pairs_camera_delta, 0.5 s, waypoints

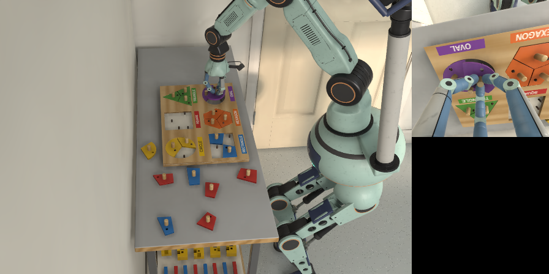R 42 -184 1899, -1 74 67, -56 55 -62, 9, tips 0 -13 146, 11 6 146, -10 6 146. Base. Camera 1952, 1 -74 -67

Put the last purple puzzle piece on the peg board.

position x=-1 y=+6 z=+6 rotation rx=+0.3 ry=+0.0 rz=+0.1 grip=-9 thumb thumb_x=+0 thumb_y=+5 thumb_z=-2 index index_x=-7 index_y=-3 index_z=-4 middle middle_x=+7 middle_y=-4 middle_z=-4 | base forward=+0 left=+0 turn_left=+0.0
